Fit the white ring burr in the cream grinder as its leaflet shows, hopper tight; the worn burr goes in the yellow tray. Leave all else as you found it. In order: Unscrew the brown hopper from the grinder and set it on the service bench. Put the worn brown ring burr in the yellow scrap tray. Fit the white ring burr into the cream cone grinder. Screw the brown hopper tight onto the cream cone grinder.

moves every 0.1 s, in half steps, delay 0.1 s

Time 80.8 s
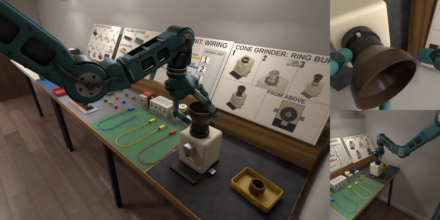C530 R528578385560580508579440510100t500442652i550529652m449529652e454536348

R502500497498392499500
R502500497499394502500
R504500498499394502500
R506500499497392501500
R504498501497392501500
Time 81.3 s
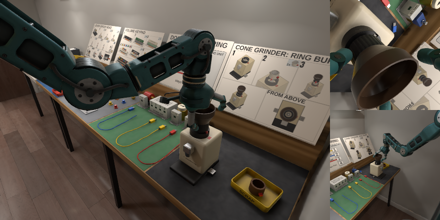C530 R528579385526580554535440572100t500442652i550529652m449529652e459536341

R504498501497392501500
R504498501498398499500
R503498502498404499500
R500500500498434499500
R497500501498472499500
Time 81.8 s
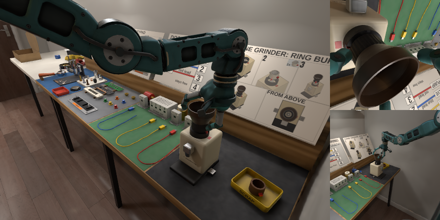C530 R528578385472580553463441571100t500442652i550529652m449529652e475518343

hold
hold
hold
hold
Rt500505500i496498500m504498500
Rt500511500i491495500m508495500
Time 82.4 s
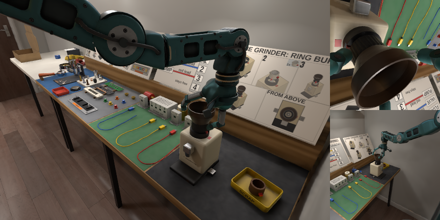C530 R528578385470581550459441570100t500442652i550529652m449529652e477514344

Rt500513500i489494500m511494500
Rt500511500i490494500m511494500
Rt500504500i493496500m505497500
Rt500513498i482490497m515491497
Rt500522495i472483492m525485493
Rt500523495i470483491m526485492
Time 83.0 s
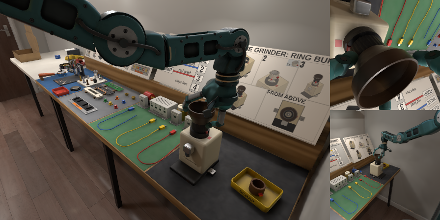C530 R528578385470581550459441570083t500450652i544525653m458524653e477514344

R500498500500512500500
R498498499502546501500
R497500498503580499500
R496500499503594499500m525486493
R494500501504596501500
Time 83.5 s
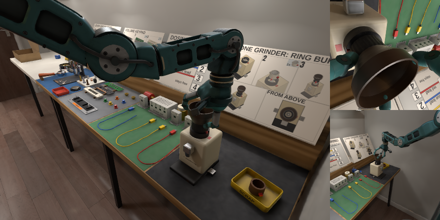C530 R528579385487581557482442579081t500451652i543525652m459524652e471524342

R496500502504596501500
R496500502506594499500
R495500504506596499500
R497500505504596498500
R498500506504596498500
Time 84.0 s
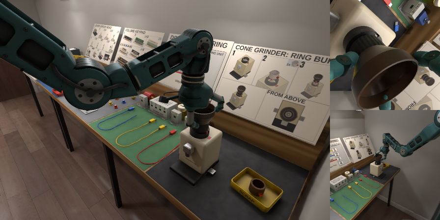C530 R528579385537581546550441564081t500451652i543525652m459524652e458536342

R498500506504594498500
R500500507502594497500
R502500508502596497500i472482492
R503500507501596498500i472482492
R504500508501596498500i472482492
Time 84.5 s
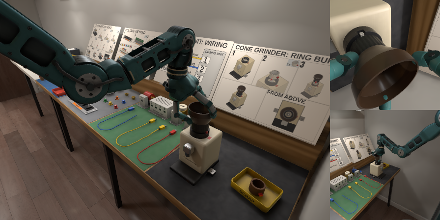C530 R528579385559581501581441502081t500451652i543525652m458524652e455535349

R505500506501594498500i472482492
R505498506501594498500i472482492
R507500507499592497500i472482492
R507498504499584497500i472482492
R505498503501550498500i473482492m526485493
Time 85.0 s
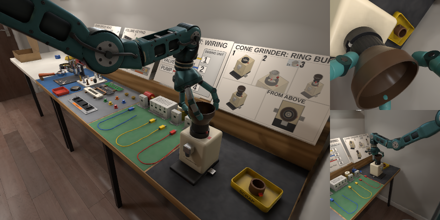C530 R528579384538581455554442439080t500451652i543525652m458524652e463521360

Ri472482492
R503498502499502497500i473482492
Ri473482492
Ri473482492
Rt500516497i480487495m518489496
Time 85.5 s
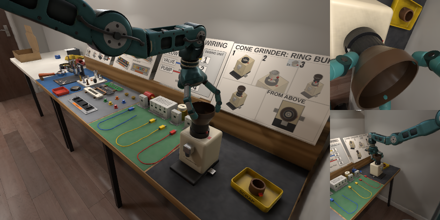C530 R528579384527581448538442428081t500452652i543525652m458524652e467514362

Rt500505500i494496500m506497500
Rt500499500i501500500m499500500
Rt500499500i501501500
Rt500498500i501501500m499501500
Rt500498500i502501500m499501500
Rt500494500i505503500m496503500
Rt500493500i506503500m493504500
